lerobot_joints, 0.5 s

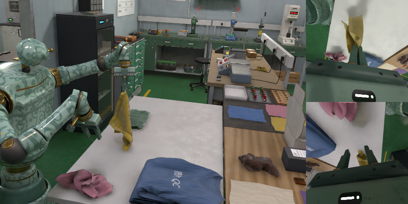R joints 83 42 -52 111 127 -114 19, 498 -134 1008, 12 40 -91, -99 14 -7, 45. L joints 114 46 -73 93 152 -132 26, 527 228 1113, 9 -17 -98, 96 27 4, 4. Torso joints 249. Base. Camera 974 -1239 1599, -18 92 -34, 98 21 5
{"right_j1.pos": 82.6, "right_j2.pos": 42.1, "right_j3.pos": -52.1, "right_j4.pos": 111.4, "right_j5.pos": 126.9, "right_j6.pos": -114.1, "right_j7.pos": 19.3, "right_grip.pos": 41, "left_j1.pos": 114.4, "left_j2.pos": 45.7, "left_j3.pos": -72.8, "left_j4.pos": 92.7, "left_j5.pos": 151.6, "left_j6.pos": -131.9, "left_j7.pos": 25.6, "left_grip.pos": 4, "t1.pos": 249.3, "forward.pos": 0.0, "left.pos": 0.0, "turn_left.pos": 0.0}

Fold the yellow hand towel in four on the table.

{"right_j1.pos": 71.1, "right_j2.pos": 39.0, "right_j3.pos": -43.4, "right_j4.pos": 118.0, "right_j5.pos": 113.8, "right_j6.pos": -100.6, "right_j7.pos": 20.2, "right_grip.pos": 41, "left_j1.pos": 116.7, "left_j2.pos": 47.6, "left_j3.pos": -70.4, "left_j4.pos": 89.4, "left_j5.pos": 150.3, "left_j6.pos": -128.5, "left_j7.pos": 28.7, "left_grip.pos": 1, "t1.pos": 248.8, "forward.pos": 0.0, "left.pos": 0.1, "turn_left.pos": 0.0}
